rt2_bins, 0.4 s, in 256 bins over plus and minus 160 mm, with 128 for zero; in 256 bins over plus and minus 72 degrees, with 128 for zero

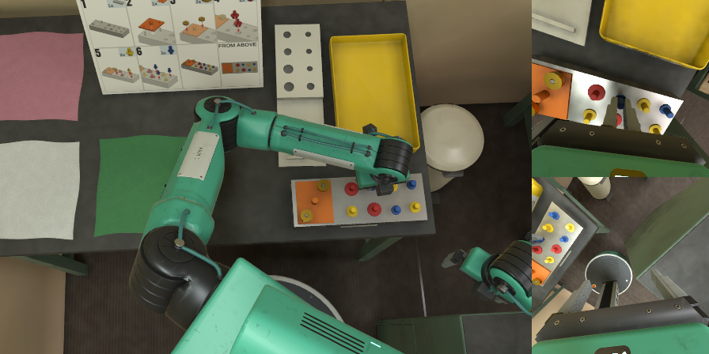R 398 -216 1094, 0 0 -100, 0 -100 0, 110. L 504 46 925, 0 0 -100, 69 -72 0, 12. Base. Camera 88 72 2221, 21 15 -97, 57 -82 0

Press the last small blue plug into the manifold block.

0 128 128 128 128 128 128 0 128 128 125 128 128 128 255 128 128 128
